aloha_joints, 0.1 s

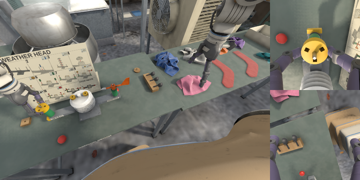R joints 143 60 -135 117 -82 22 -20, 315 -417 249, -1 1 -100, -93 36 1, 126, tips 0 -75 146, 0 74 147. L joints 108 26 -126 80 -65 20 -36, 459 288 146, 0 0 -100, 100 1 0, 41, tips 0 28 146, 0 -29 146. Torso joints 597. Base. Camera 85 -29 597, 55 -22 -81, -37 -93 0
[1.885, 0.455, -2.194, 1.403, -1.132, 0.350, -0.626, 0.32, 0.000, 0.028, 0.146, 0.000, -0.029, 0.146, 2.492, 1.053, -2.354, 2.051, -1.428, 0.390, -0.343, 1.00, 0.000, -0.075, 0.146, 0.000, 0.074, 0.147, 0.597, 0.000, 0.000, 0.000]

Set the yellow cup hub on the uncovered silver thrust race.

[1.886, 0.453, -2.194, 1.400, -1.134, 0.354, -0.627, 0.22, 0.000, 0.026, 0.145, 0.000, -0.025, 0.145, 2.417, 1.031, -2.331, 2.024, -1.391, 0.360, -0.101, 0.87, 0.000, -0.062, 0.146, 0.000, 0.062, 0.147, 0.597, 0.000, 0.000, 0.000]
